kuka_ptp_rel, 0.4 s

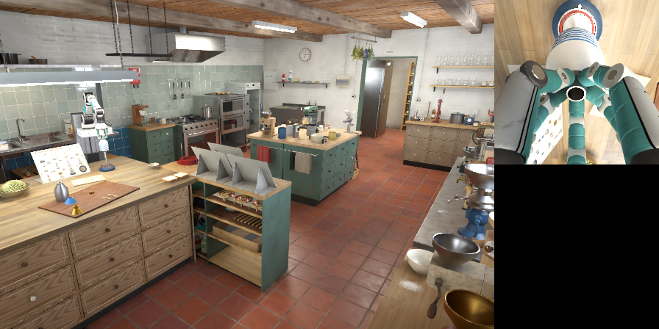R joints 4 38 72 0 70 36, 703 -43 321, -1 0 -100, 77 -64 -1, 17, tips 0 -17 146, 16 -5 146, 10 13 146, -10 14 146, -16 -5 146. Torso joints 860. Base. Camera 3894 -895 975, -73 61 -30, 64 77 0

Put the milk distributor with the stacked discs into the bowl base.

PTP_REL {A1 -0.16, A2 1.03, A3 1.07, A4 -0.35, A5 -2.24, A6 0.30}
GRIP(2.6)
SET_little({little_x -0.9, little_y 1.6, little_z 1.0})
